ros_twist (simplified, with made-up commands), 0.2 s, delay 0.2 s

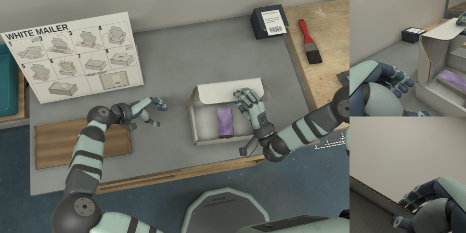R 498 -3 221, 86 39 -33, 37 -4 93, 13, tips 15 29 103, 19 55 106, 4 56 105, -11 57 103. L 497 246 193, -37 -60 -71, -85 52 0, 42, tips 12 -13 104, 18 -67 105, 3 -67 105, -10 -67 102. Base. Camera 226 249 1006, 30 -6 -95, -20 -98 -1

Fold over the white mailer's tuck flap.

right_twist: {linear: {x: 0.000, y: 0.000, z: 0.000}, angular: {x: 0.00, y: 0.00, z: 0.00}}
right_gripper: {position: 0.020}
right_thumb: {thumb_x: -0.005, thumb_y: 0.003, thumb_z: 0.002}
right_index: {index_x: -0.007, index_y: -0.003, index_z: -0.005}
right_middle: {middle_x: 0.000, middle_y: 0.000, middle_z: 0.000}
right_ring: {ring_x: 0.004, ring_y: 0.000, ring_z: -0.005}
left_twist: {linear: {x: 0.000, y: 0.000, z: 0.000}, angular: {x: 0.00, y: 0.00, z: 0.00}}
left_gripper: {position: 0.041}
left_thumb: {thumb_x: 0.000, thumb_y: 0.000, thumb_z: 0.000}
left_index: {index_x: 0.000, index_y: 0.000, index_z: 0.000}
left_middle: {middle_x: 0.000, middle_y: 0.000, middle_z: 0.000}
left_ring: {ring_x: 0.000, ring_y: 0.000, ring_z: 0.000}
cmd_vel: {linear: {x: 0.000, y: 0.000}, angular: {z: 0.00}}
